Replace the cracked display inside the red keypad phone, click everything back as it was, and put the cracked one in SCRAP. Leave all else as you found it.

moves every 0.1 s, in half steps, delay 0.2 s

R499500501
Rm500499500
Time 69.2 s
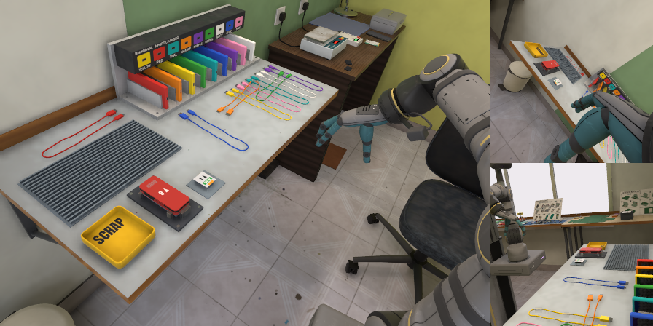C543 R563602373500600500411500545080t513490603i518589604m503590605e575555287

Ri498500500m500484499
Ri496500500m500463488
Ri496500500m501452468
Ri497500500m502463463
Rm501483472
Rm501496487
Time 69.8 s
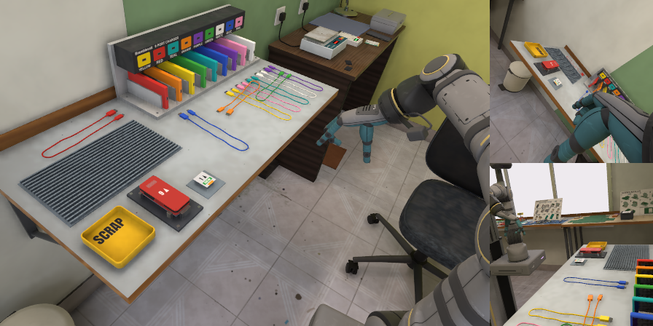C543 R563602373500600500411500545062t513490603i514589604m504541578e575555287

Rm500498494
Rm500500496
Rm500500497 B503498499
B511492496
B523484491
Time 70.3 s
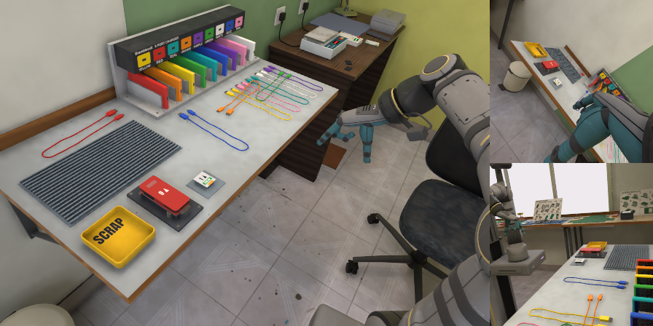C543 R563602374500600500411500545060t513489603i513589604m505536563e575555288

B535476486
B544469483
B550464481
B553461479
B554461478
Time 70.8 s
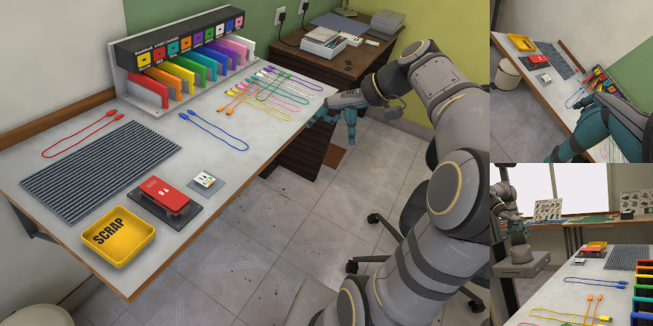C543 R558602394500600500413500549060t513489603i513589604m505537563e565555307

B552463479
B547467482
B539473485
B529480489
B517488493
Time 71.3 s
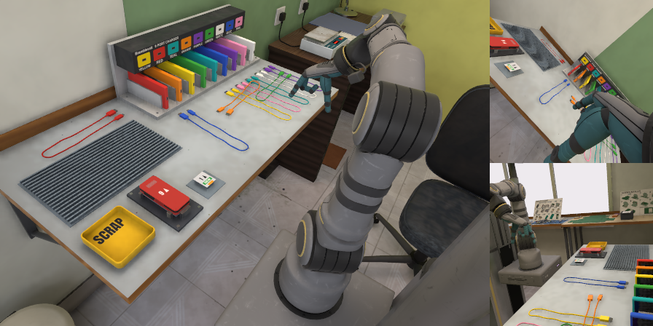C543 R552602423500600500417500555060t513489603i513589604m505537563e554555336

hold
hold
hold
hold
hold
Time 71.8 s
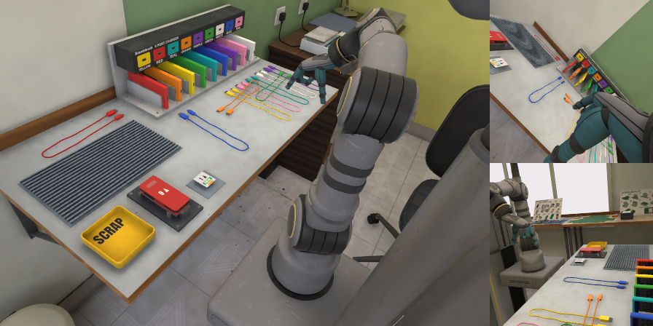C543 R551602427500600500417500556060t513489603i513589604m505537563e552555341

R496500502500498500500
R473502502499490499500
R428508504497472497500
R364518499496448496500
R303526480494422495500
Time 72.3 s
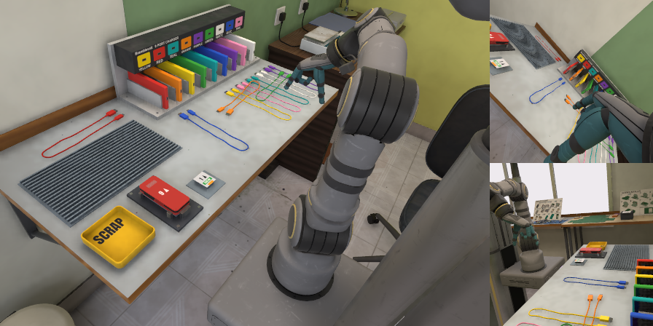C543 R547602428500600500414501551060t513489603i513589604m505537563e552555341

R252532447494400495500
R226538401493386496500
R223538352493378499500
R245538310490376502500
R286532287490382502500
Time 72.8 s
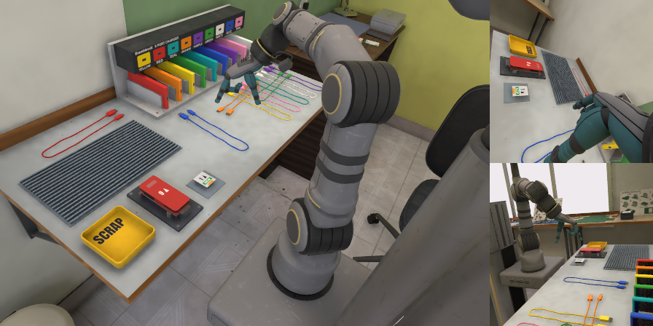C543 R497609414506600497402506482060t513489603i513589604m505537563e546556350

R336526288489396503500
R389518317490418505500e453508503
R433512367493442505500
R466506425494468503500
hold
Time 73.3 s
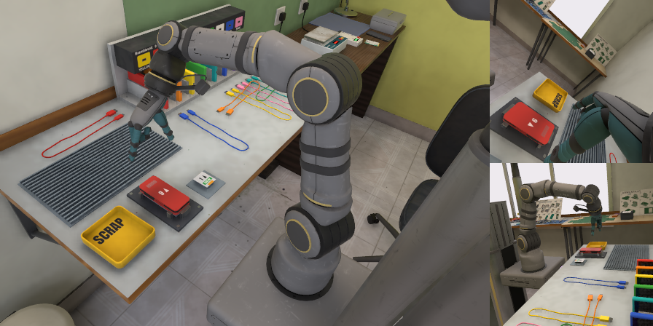C543 R462615373508600496439501421060t513489603i513589604m505537563e536558353

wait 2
R501500501
hold
R501502501t500503501i500497501
R510508501t500508501i499492501
R518518501t500511497i500489496
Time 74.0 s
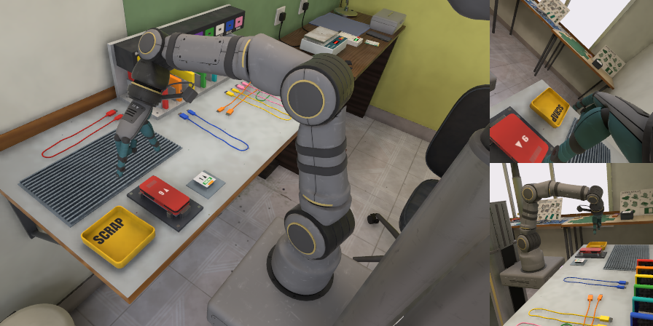C543 R461615369507600495444500417060t513489603i513589604m505537563e535558353

R531532499t500512493i500488491
R541544497t500511488i500490488
R551556498t501515496i501490500m500500499
R554564498t500500498i500500498m501500500
R542564498t500501499i500498499m501500500
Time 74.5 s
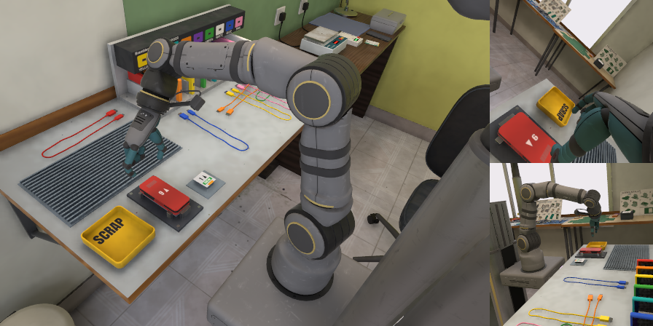C543 R466621368507600495444500417035t513506596i513571595m505537563e538557351

R525558499t500513495i501486493m500500498
R511544500t499498497i499502497m499500500
R504532501503500500500t499500500i500500499
R501516501t499494497i499507498m500500501
Rt500496498i500504499
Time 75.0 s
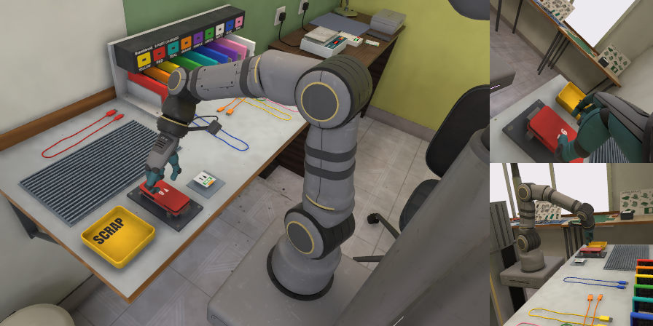C543 R473634368507600495444500417024t513514594i513565593m505537561e539557350

hold
hold
hold
R500502500
R500514503
R501524501497500500500
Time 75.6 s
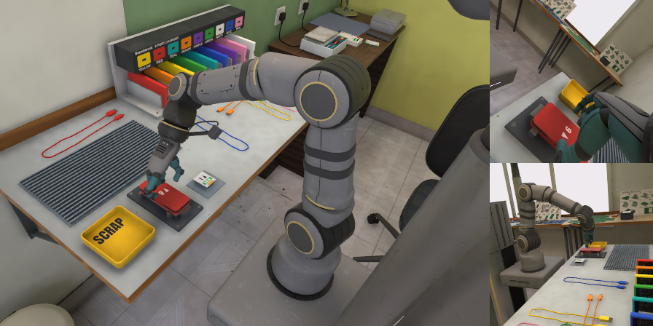C543 R473635368507600496444501417033t513508592i513571592m505537562e539557350

R500528503
R501522501
R500514500
hold
R499500501
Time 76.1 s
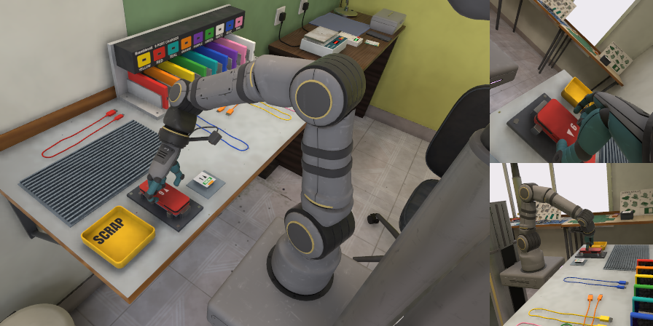C543 R473640368507600495444500417033t513508592i513571592m505537562e538558352

hold
hold
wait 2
R499502501t500505498i500495499
R497504500
R497504500
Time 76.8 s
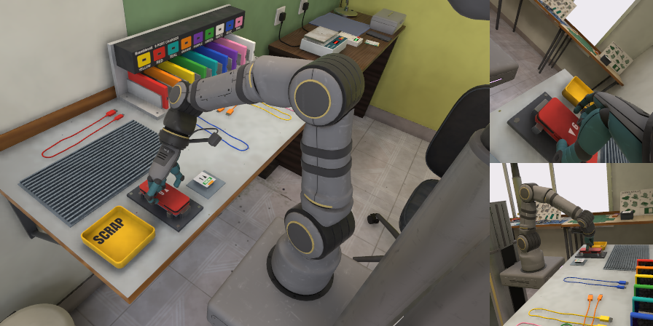C543 R473640368507600495444500417033t513508592i513571592m505537562e538558352

Ri500499500
Rt500505500i500496499m500500499
Rm500500498
hold
Rt500505499m500500498
R500500500
hold
R499498499
hold
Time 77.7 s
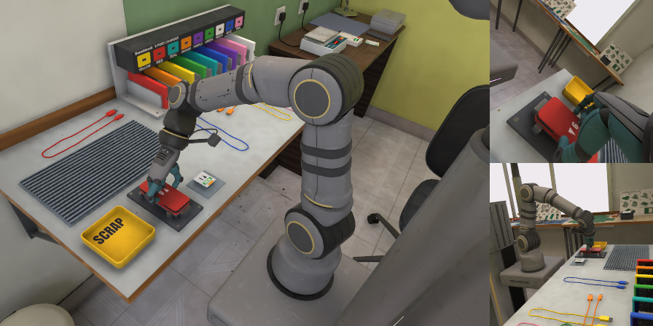C543 R473640368507600495444500417027t513512591i513567591m505537559e537558352

hold
R499498499
hold
R499496499
hold
Rt500505499i501495499m500500499
R499496499t500506499
Rt500507498i501494498
R500494500m500500499
Rt500509498i501493498
Rm500500498
R500496500t500509498i501491498
R500496500t500510498
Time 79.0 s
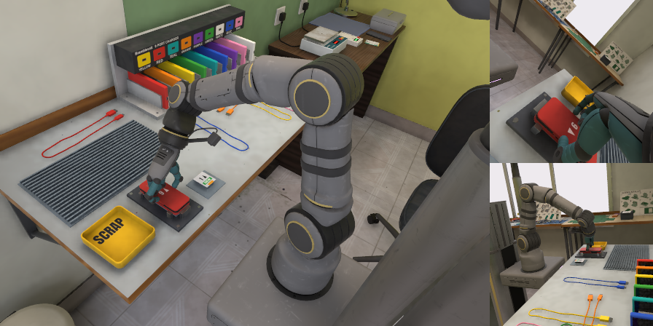C543 R473639368507600495444500417026t513512591i513567591m505537558e538558352

hold
R500496500t501512497i502489497m500500499
R499494501
R499492501t501513496i502487496
R499492501
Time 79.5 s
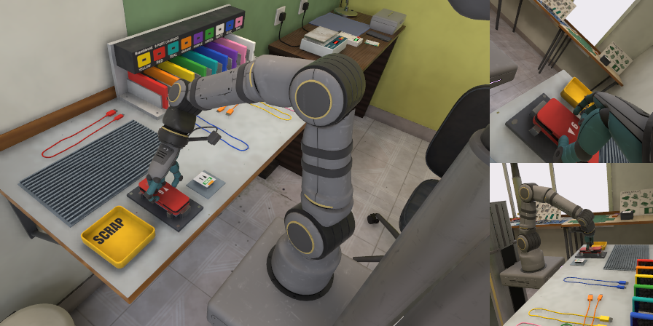C543 R473639368507600495444500417026t513513591i514567592m505537556e538557352

R500484500t500514496i501486496m500501499
R501478501i502485495m500501498
R501480501
Rt500515495i502483494
hold
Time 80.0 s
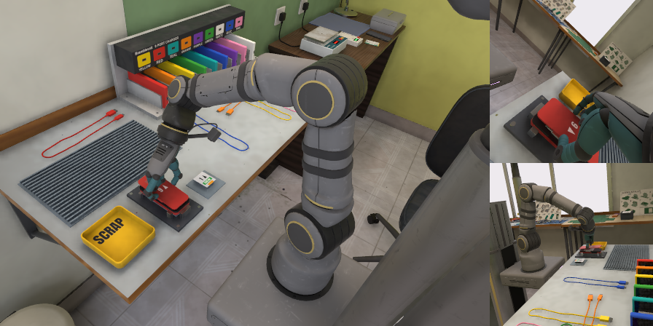C543 R473635368507600495444500417026t514513591i513567592m505538554e539557351

hold
R486500503
R472502507t500513496i502486496m500500499
R450502513499500499500t500511496i502487496
R433502517t500510497i502489497
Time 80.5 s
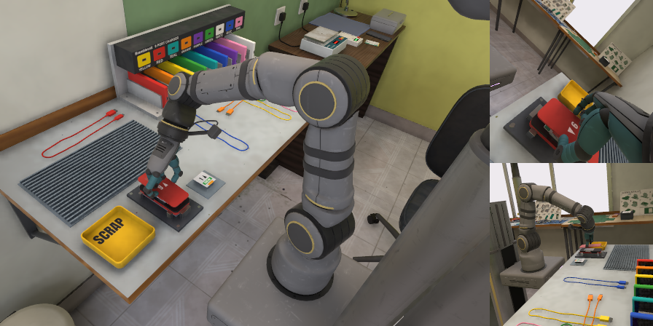C543 R472635368507600495444500417026t514513592i513567592m505538554e538557352

R414504522498500496500t500509497
R400504525t499508497i501490497
R392506525497500497500
R389506525497500497500
R389506525497500497500t499507498
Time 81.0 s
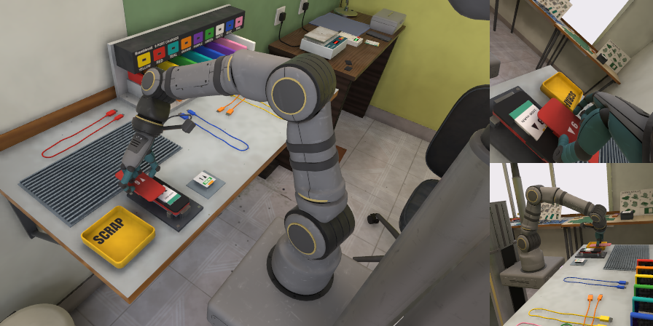C543 R455636372510599494444500417026t513513591i513567592m505538553e525565363

R393510524i502491498
R416520520499500499500
R444534513t500507498
R472536510
R490534505500500500500
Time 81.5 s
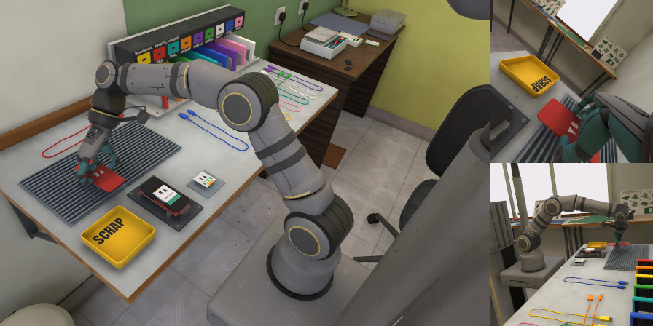C543 R433638377512599492444500417026t512513591i514568592m505538553e508580371

R499524501
R500516500
R500508500
hold
hold
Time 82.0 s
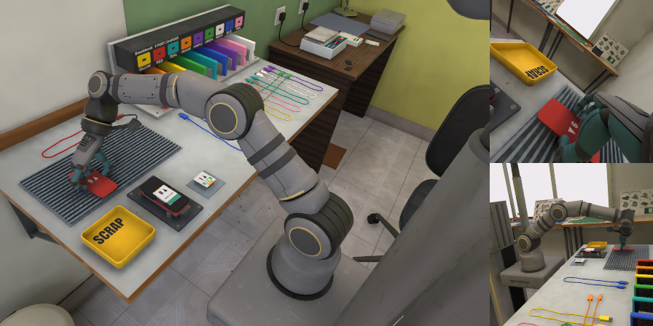C543 R431644377513599492444500417026t513513591i514568592m505538553e506583371

Rt500503499i500495499
Rt499500500i500499500
Rt499499500i500501500
Rt499498500i500502500
Rt499498501i500503501
R501500501t501498501i500503501
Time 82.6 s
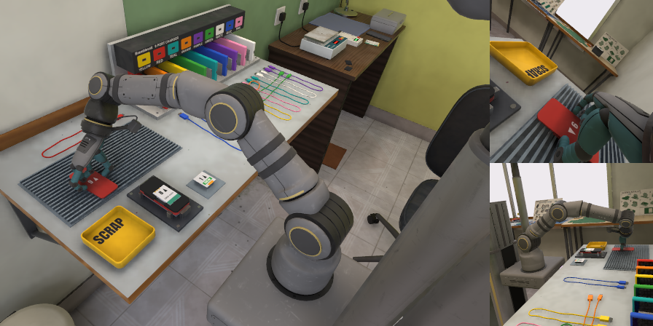C543 R431645377513599492444500417028t512512591i514569592m505538553e506583371

Rt501498500i500501500m500499503
Rt501498500i499500500m500499506
R501492501i499500499m500499506
R501478501m500500505
R500472500m500500504
hold
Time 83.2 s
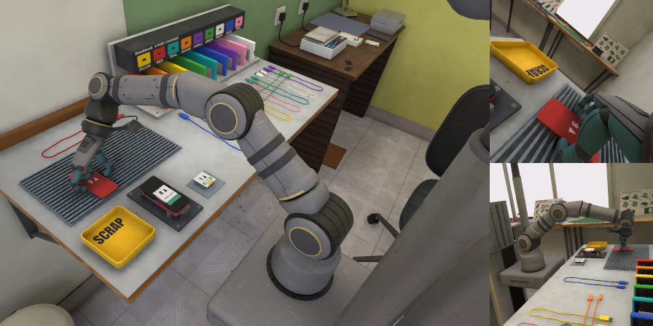C543 R431644377513599492444500417031t512509592i513570592m505536559e506583371

hold
Rm500500501
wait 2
R501488501t501504499i501495500
R504476501
R523468496i500496500
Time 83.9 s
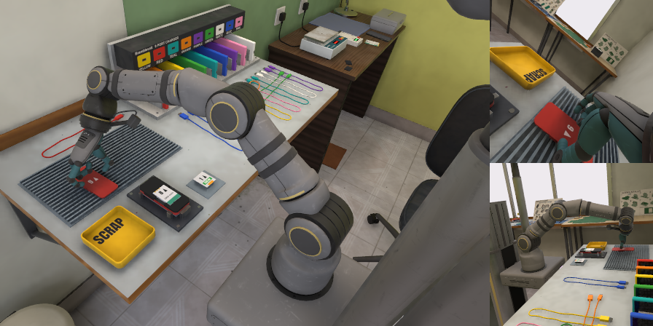C543 R431641377513599492444500417031t512509592i513570592m505536562e507582371

R546470491500502503500t500503499i500497499
R579480483t500501500i500499500
R602490478502500504500
R617498474503500503500
R621500473503500503500
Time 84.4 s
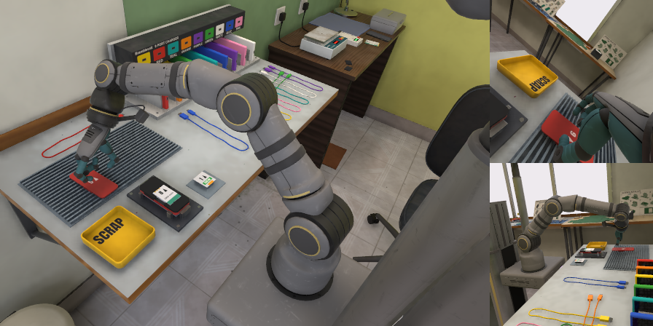C543 R440636375511599492444499417024t513514590i514565591m505536562e517571367

R621498473503500503500
R617500474
R600506478501500501500
R576514483501500501500
R545522490
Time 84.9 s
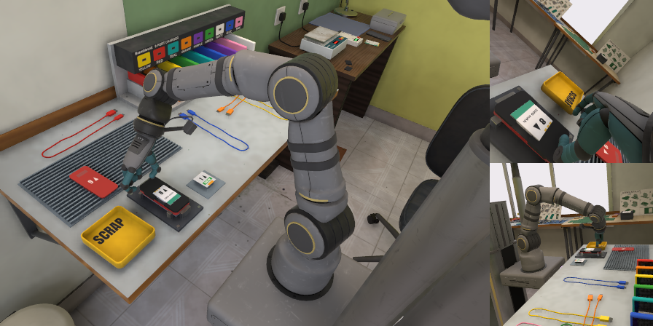C543 R465636369508600494444500417024t513513591i514565592m505536562e535559355

R523526496
R507524501
R501520501500500500500
hold
hold
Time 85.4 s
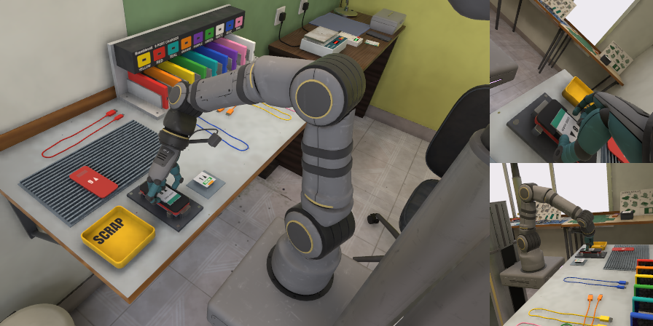C543 R473641368507600495443500418024t513513591i514565592m505536562e538558353

hold
Rt500504500i500495500
hold
hold
Rt501503500i501495500
Rt500497500
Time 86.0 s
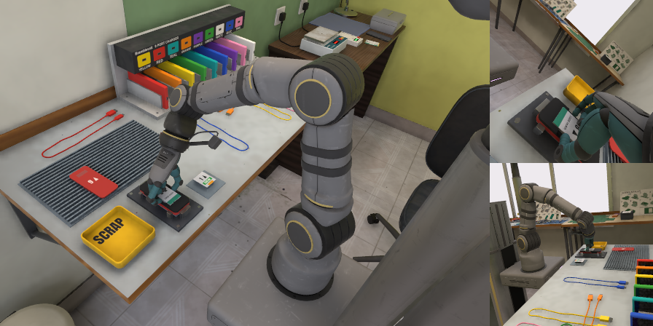C543 R473641367507600495443500418020t513516590i514561591m505536562e538558353

Rt500498500i500500501
Rt501505499i501494498m500500499
Rt501513497i502489495m500500497
Rt502518495i503484492
Rm500500497
R500500503t502518494i503482492m500500497
R500496503i503483493
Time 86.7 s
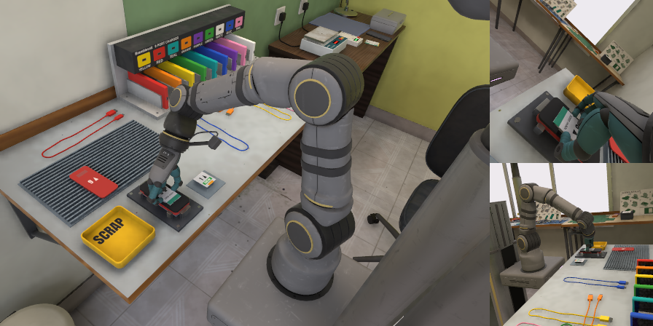C543 R473641367507600495443500418017t514518590i515558590m505536559e538558353

R500492503m500500497
R500492500
hold
Rm500500498
hold
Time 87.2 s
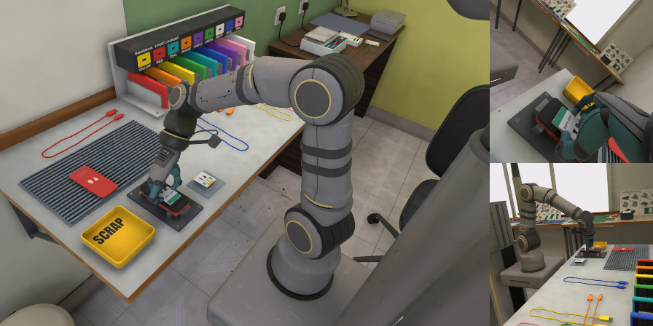C543 R473641368507600495443500418016t514519590i516559591m505536556e538558352

R501496501
Rm500501499
hold
R500498500
R499498501
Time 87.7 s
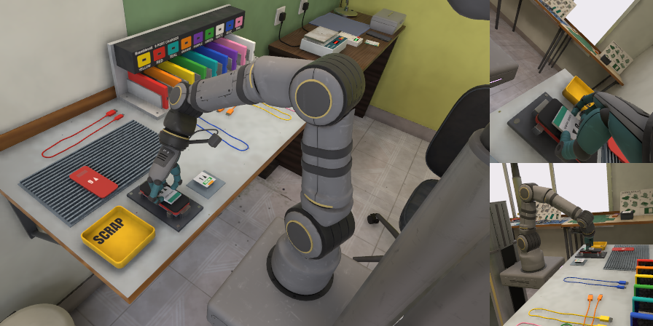C543 R474640368507600495443500418016t514519591i517559591m505537554e538558352

hold
R499496501
hold
R500496500
hold
R501496501
hold
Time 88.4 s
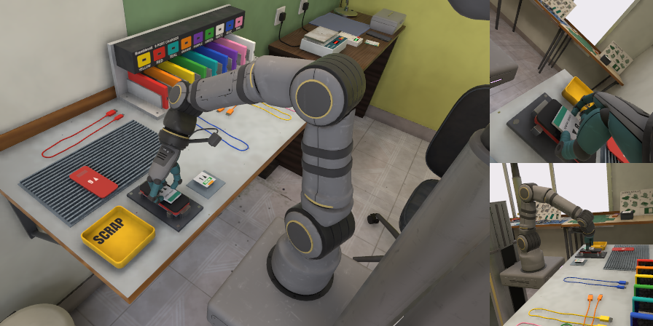C543 R473640368507600495443500418016t514519591i517559591m505537553e538557352

R500496503
R499496501
R499494501
R500494500t503517493m500500499
R500494500
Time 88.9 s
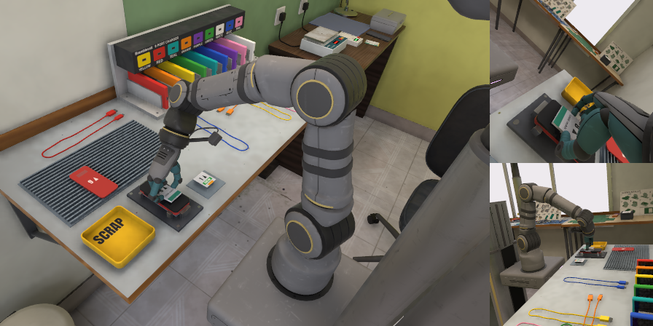C543 R473639368507600495443500418016t514519591i517559591m505537553e538557352

R500492500
R501488501
R501486501
hold
hold
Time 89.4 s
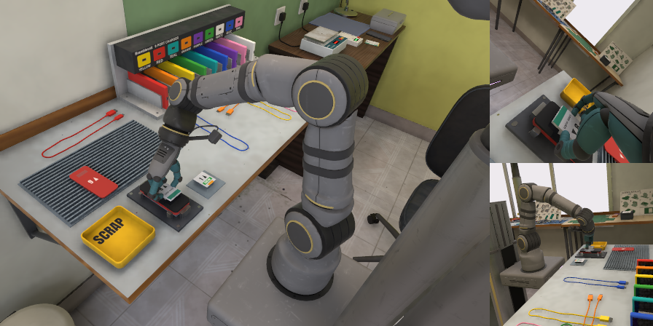C543 R473637368507600495443500418016t515519591i517559591m505537552e539557351

R499500501
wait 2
R489500509t502514494i500485494
R474500519t502512495i499487495
R453502536501500501500t502510496i500489496
R435502546503502503500t501509497i501490497
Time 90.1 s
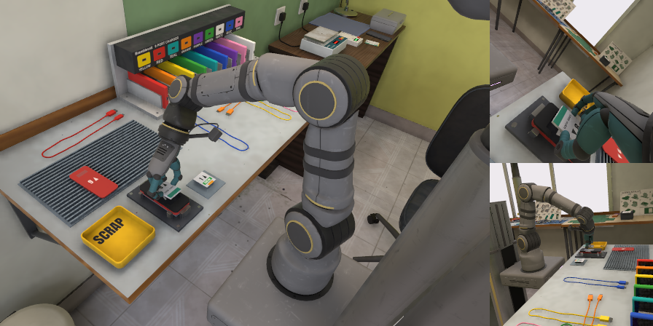C543 R473636368507600495443500418017t515518591i515559591m505537552e538558352

R419502558502502504500t500508497i501491497
R405504567503502506500i501492497
R398504575503502506500t499507497i501492497
R397504576
R397504576503502506500
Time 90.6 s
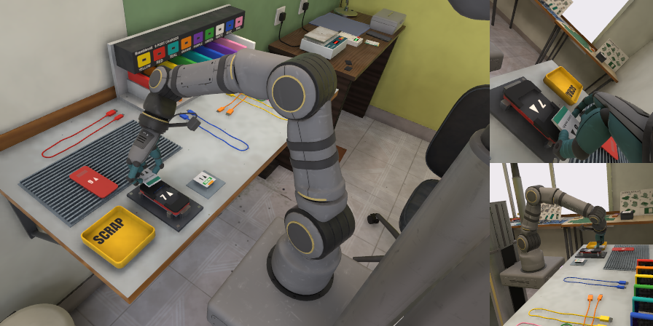C543 R457637380505600496443500418017t516518591i514559592m505537552e526565365

R399506573503502506500
R417518560503504506500t499506498i501492498
R441528543
R468536525503502503500
R486534512i501492497
